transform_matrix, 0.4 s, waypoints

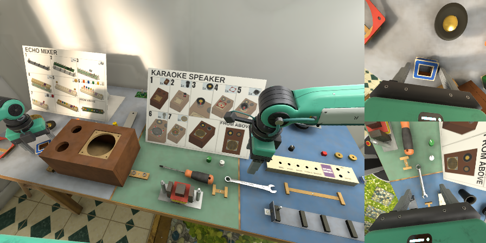R 423 -191 133, 0 -1 -100, 99 -14 0, 76. L 493 592 19, 1 0 -100, 56 -83 0, 77. Base. Camera 118 -9 601, 69 6 -73, 8 -100 -1
right matrix: 0.142 0.990 0.003 0.423 0.990 -0.142 -0.007 -0.191 -0.007 0.004 -1.000 0.133; gripper: 0.076
left matrix: 0.830 0.558 0.006 0.493 0.558 -0.830 -0.002 0.592 0.004 0.005 -1.000 0.019; gripper: 0.077
base: 0.000 0.000 0.000

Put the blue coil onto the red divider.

right matrix: 0.142 0.990 0.008 0.423 0.990 -0.142 -0.001 -0.190 0.000 0.009 -1.000 0.133
left matrix: 0.835 0.551 0.002 0.492 0.551 -0.835 -0.004 0.592 0.000 0.005 -1.000 0.024; gripper: 0.051
